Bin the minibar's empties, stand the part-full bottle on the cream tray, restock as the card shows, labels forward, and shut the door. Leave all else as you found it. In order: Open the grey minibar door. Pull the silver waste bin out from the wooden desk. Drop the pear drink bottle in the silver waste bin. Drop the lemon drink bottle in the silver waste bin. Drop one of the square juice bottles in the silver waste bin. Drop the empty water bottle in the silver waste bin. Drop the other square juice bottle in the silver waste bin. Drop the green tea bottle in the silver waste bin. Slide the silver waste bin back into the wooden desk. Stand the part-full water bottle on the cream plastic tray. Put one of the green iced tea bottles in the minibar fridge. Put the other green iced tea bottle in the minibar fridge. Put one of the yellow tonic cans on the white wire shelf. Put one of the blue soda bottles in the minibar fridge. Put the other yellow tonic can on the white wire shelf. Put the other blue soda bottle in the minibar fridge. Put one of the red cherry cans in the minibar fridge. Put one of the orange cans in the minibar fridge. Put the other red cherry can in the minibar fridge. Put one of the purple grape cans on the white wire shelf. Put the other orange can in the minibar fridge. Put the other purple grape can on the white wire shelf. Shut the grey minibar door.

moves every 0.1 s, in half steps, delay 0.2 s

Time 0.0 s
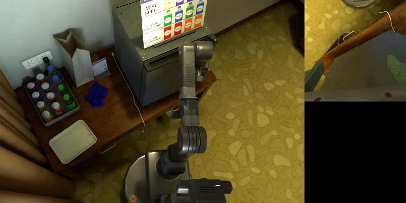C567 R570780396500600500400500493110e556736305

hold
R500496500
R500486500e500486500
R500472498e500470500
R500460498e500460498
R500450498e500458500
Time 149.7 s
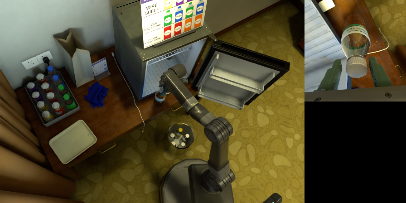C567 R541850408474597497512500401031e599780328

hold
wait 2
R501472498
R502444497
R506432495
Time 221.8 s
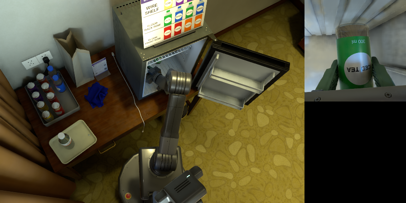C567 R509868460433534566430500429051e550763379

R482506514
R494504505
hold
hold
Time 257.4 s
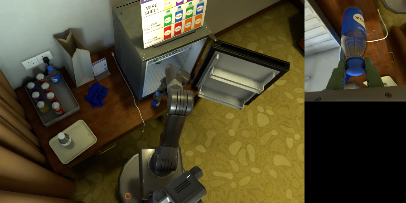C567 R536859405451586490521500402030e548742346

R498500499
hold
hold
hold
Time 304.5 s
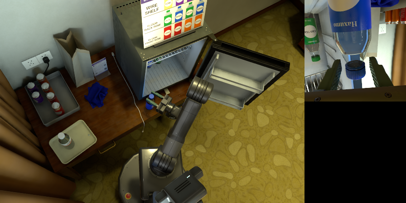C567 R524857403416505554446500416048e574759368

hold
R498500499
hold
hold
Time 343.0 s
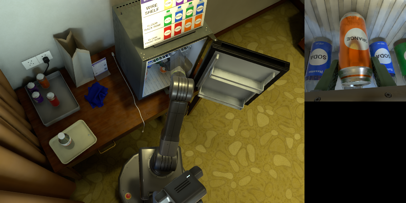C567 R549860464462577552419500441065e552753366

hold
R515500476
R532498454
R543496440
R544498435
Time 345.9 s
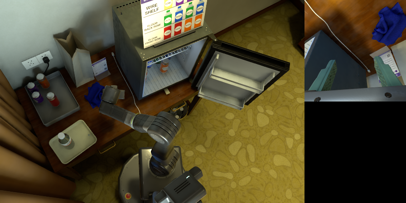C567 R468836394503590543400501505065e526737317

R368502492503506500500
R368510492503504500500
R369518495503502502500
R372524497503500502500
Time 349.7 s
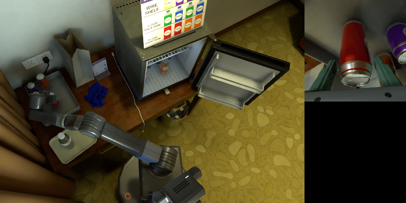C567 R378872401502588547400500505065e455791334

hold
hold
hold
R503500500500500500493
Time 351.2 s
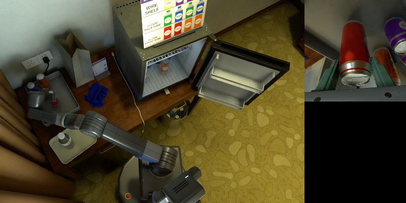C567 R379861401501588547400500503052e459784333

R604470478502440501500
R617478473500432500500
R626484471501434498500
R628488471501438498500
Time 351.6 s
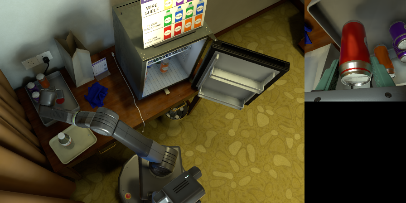C567 R396853398484588545406499467052e482759330

R630492472500444500500
R631496475500450500500
R631500475501454498500
R628500475501458498500
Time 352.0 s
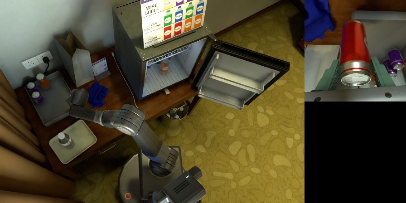C567 R424851392465588533430499429052e506744326

R624502478500464500500
R621504478500466500500
R621504478500466500500
R623504479500466500500
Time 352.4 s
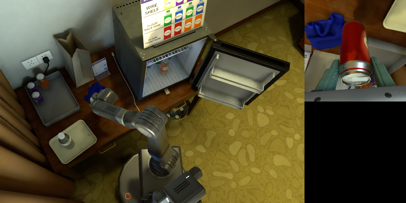C567 R451852387456587522454500411052e525738321

R627504477500466500500
R629506477500466500500
R633506479500464500500
R634508484498462499500
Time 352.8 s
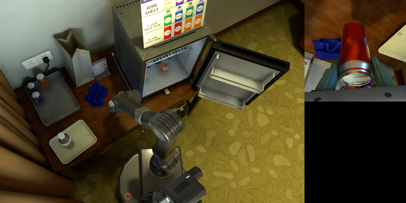C567 R478853382451587511477500403052e538735316

R633512496498460499500
R631518509498458499500
R621528534500458497500
R608536559501456496500
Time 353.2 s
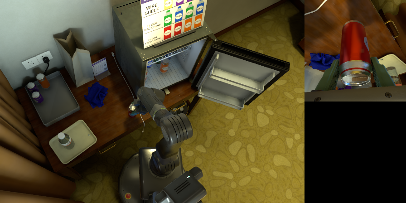C567 R507855379450586497506500400052e542736320

R583542583501458496500
R562544593501464496500
R542546576501474496500
R526544550500482497500
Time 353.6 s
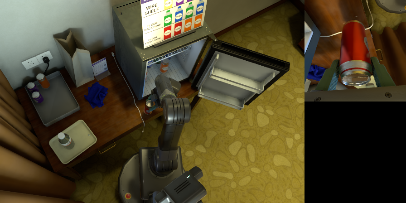C567 R527863393455587483536501407052e544742346

R513534524
R504524508
R500510500
hold
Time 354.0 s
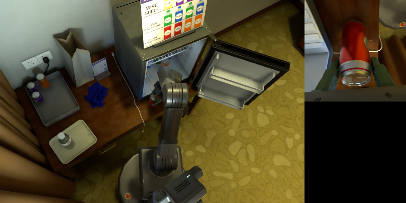C567 R532872402458588479546500411052e544748357

hold
hold
R500502497500498500516
hold
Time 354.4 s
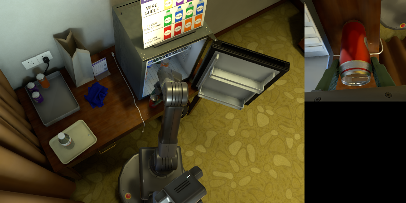C567 R532872403458588478546500411052e544748358

R500502497500500500500
hold
hold
hold
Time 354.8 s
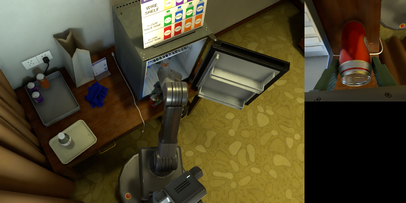C567 R532873402458588478546500411068e544748358

hold
hold
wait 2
R497498498
hold
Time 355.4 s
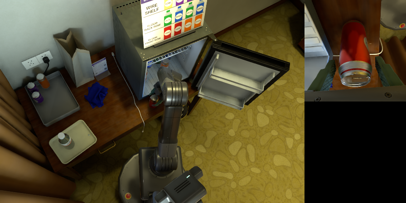C567 R532873402458588478546500411068e544748358

hold
R501500498
hold
R500500497500502500500
R498498499498514503500
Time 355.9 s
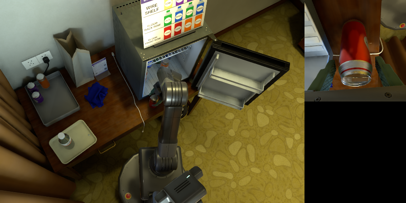C567 R532873402458588478546500411068e544748358

R498498499497526508500
R497500500498542513500
R497500500497554518500
R497498500496560519500
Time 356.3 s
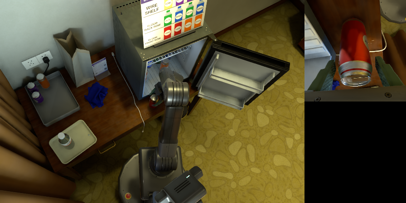C567 R531873403450585486528500404068e546747357

R496498502498562520500
R497498505502562521500
R499500504505562521500
R499500504508562520500
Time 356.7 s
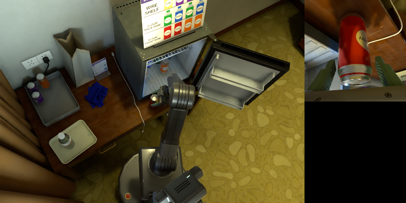C567 R531873403436576511482500402068e552746354

R499498504509562519500
R499496504512562518500
R501498506514562518500
R501498506514558515500
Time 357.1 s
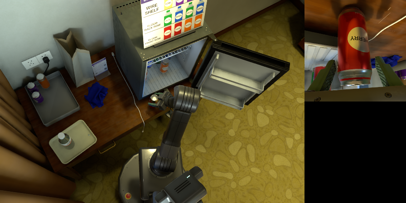C567 R530873405440565546440500420068e556745350

R504498505514552512500
R505498503511540508500
R505498503508526506500
R502498501505514503500
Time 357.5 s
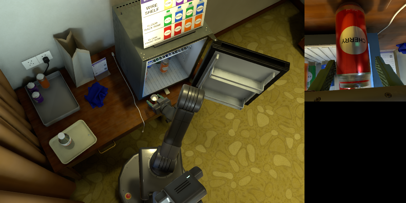C567 R531873406457555572414500449068e561747354

hold
hold
hold
R500500500500500500478
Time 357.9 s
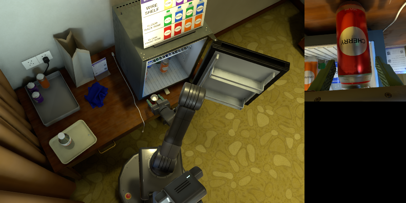C567 R532873406461553575411500454068e562748356

hold
R498498499
hold
hold
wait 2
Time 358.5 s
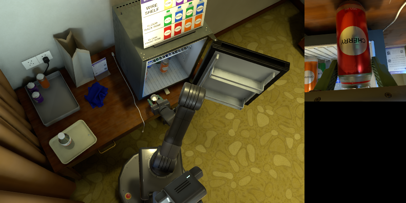C567 R531873406461553575411500454052e562748355

R501500498500500500493
R500500500500500500504
hold
R498500499
hold
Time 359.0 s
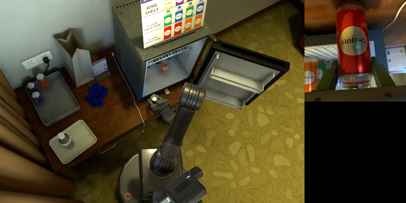C567 R532873406461553575411499454052e562748355

hold
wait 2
R500474500
R503448502
R520442517
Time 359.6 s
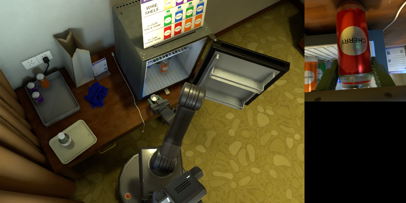C567 R532871406461553575411499454052e560746352

R539450538
R558458561
R568464570
R559472559
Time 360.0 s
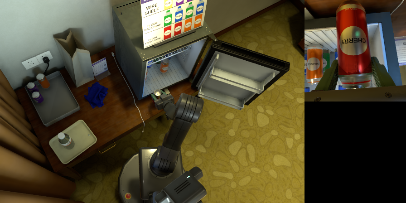C567 R539860414461553575411500454052e556740338

R540480541
R519488518
hold
R498498499
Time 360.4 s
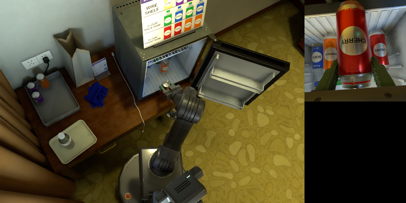C567 R549856423461553575411500454052e558740339

R498498499
R498498503
R487500522
R474502548
R460504574
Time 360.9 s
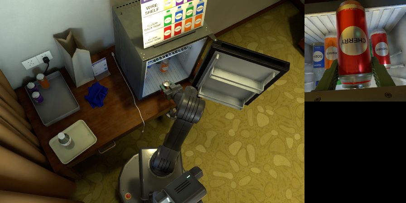C567 R548856424461553575411500454052e557741340

R453506587
R453504584
R460502574
R464500565
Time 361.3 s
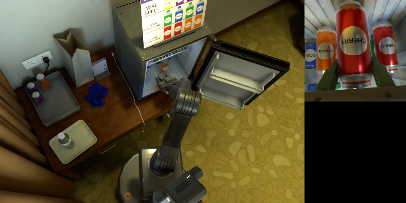C567 R540858441461553575411500454052e554745351

R469500557
R481502538
R489506519
R495504507
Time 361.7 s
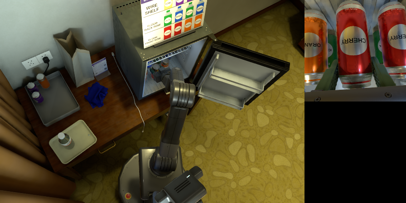C567 R532859455461553575411500454052e551749359

hold
hold
hold
R500498497500500500513
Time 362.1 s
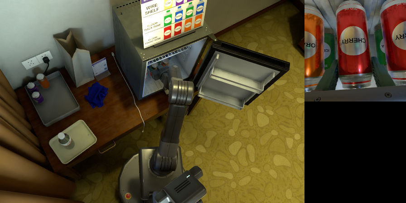C567 R531860457461553575411500454052e551749360

hold
hold
hold
hold
hold
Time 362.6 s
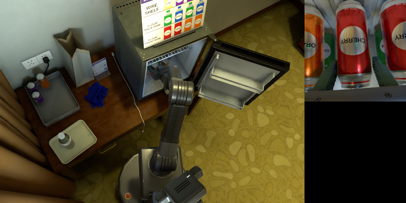C567 R531860457461553575411500454065e551749360

hold
hold
hold
hold
R513498475
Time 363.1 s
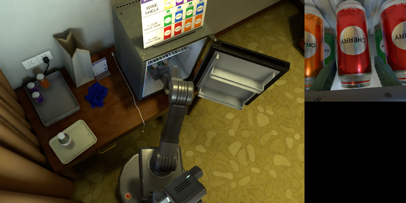C567 R531860457461553575411500454065e551749360

R526496450
R538494426
R544498414
R547500406500498500500
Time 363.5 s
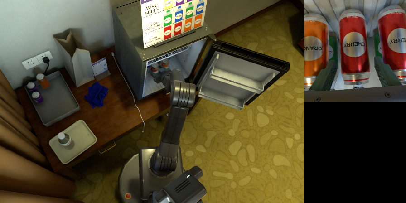C567 R536859447461553575411500454065e553747355

R542498402498498499500
R519492398492496494500
R490484400484492491500
R459478409476488488500
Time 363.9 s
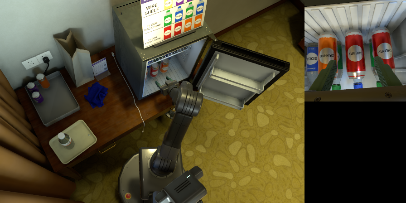C567 R544859426461556573412500453065e556741342

R440476423473486483500
R434476438474486481500
R438478449477488484500
R439480452480490486500
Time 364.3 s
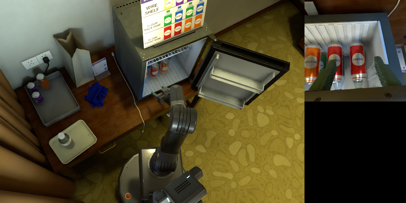C567 R533854409461572558417500445065e546736320

R435482454482492487500
R426486455482492487500
R415490457482494487500
R401496459483494486500
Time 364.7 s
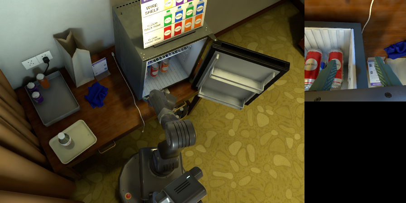C567 R519851399466583544421500439065e545735308

R389500460485496487500
R379506466487498491500
R375512472489500492500
R373518479491500496500
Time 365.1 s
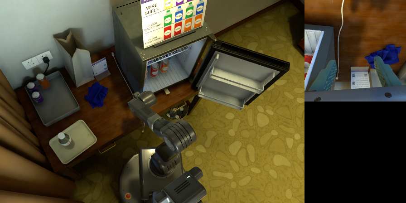C567 R495850390473590534423501436065e542735310

R373520481492502497500
R374520484492502497500
R374520487492502497500
R374522491
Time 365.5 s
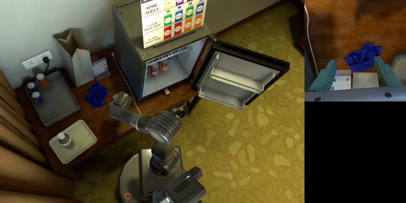C567 R468854386478593529423501437065e526737319

R373522496497500500500
R372520500
R373518506
R373518510
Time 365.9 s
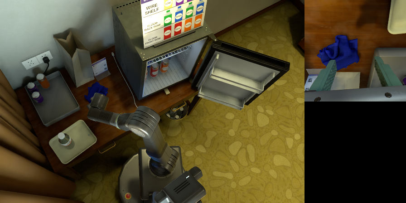C567 R440859384479594527422501437065e507744325

R375518514502498504500
R374516519505498506500
R373516523507498507500
R374516526507496507500
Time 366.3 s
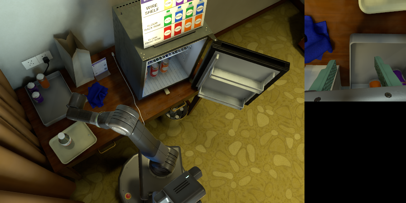C567 R411863387477593528423500436065e487755329

R376514530507496507500
R375514531509496509500
R375514531509496509500
R380514530509496509500
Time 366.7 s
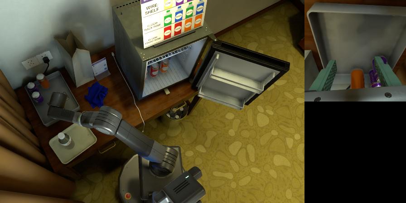C567 R384867393472590532424500434065e470770333

R392512528509496509500
R418508523
R447504516504498505500
R474500509
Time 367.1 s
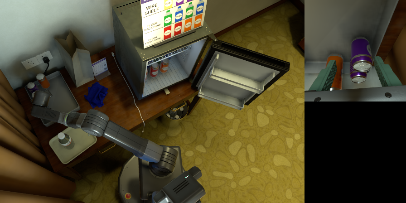C567 R360870398468588536426501433065e456789335

hold
hold
hold
hold
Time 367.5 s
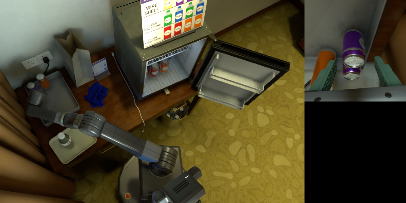C567 R357870400466587537426500432065e455793336

hold
R503498500
R504498501
hold
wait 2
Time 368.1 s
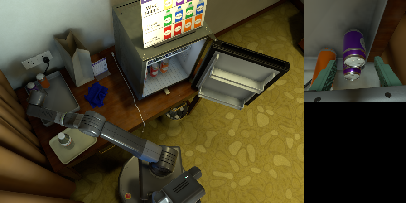C567 R357870400466587537426500432065e455792336

R495512507
R490530515
R485546521
R482546522
R484542518
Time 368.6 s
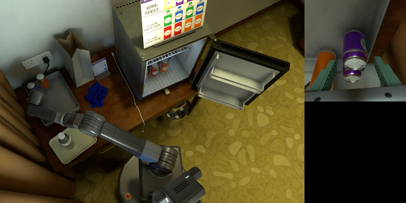C567 R355875402466587537426500432065e452799338

R490532515
R495514507
R500502500
hold
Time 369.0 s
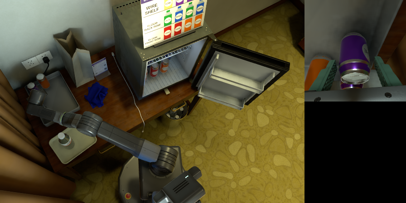C567 R352883406466587537426500432065e449808340

hold
R503498500
hold
R503498500500500500481
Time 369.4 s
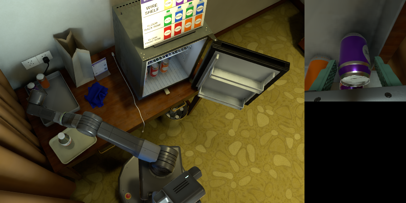C567 R352883406466587537426500432065e449808340

hold
hold
hold
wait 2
R501498498502500501494
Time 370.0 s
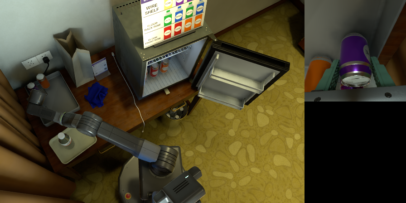C567 R352883406466587537426500432052e449808340

hold
hold
R501476498
R503450500500502500500
R507426497
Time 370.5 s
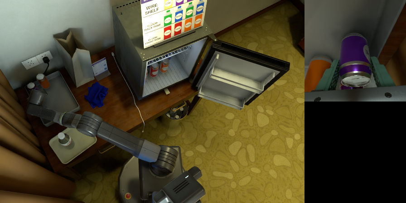C567 R352882406466586537426500432052e449807340

R517420493500498500500
R546434481500496500500
R575452470500494500500
R602464460500492500500
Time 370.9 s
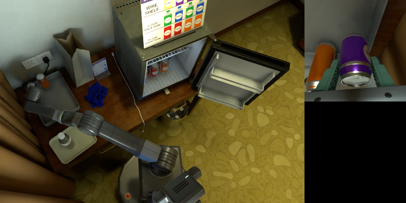C567 R356868404466586537427500432052e454794338

R618468454500490500500
R626472454498488499500
R626476457498488499500
R628482461500486497500
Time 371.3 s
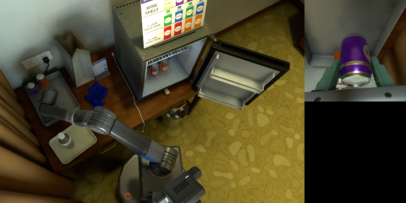C567 R380861395463586534432500426052e472768333

R629486467500482497500
R632490473498478499500
R633494479498474499500
R632498483500472497500
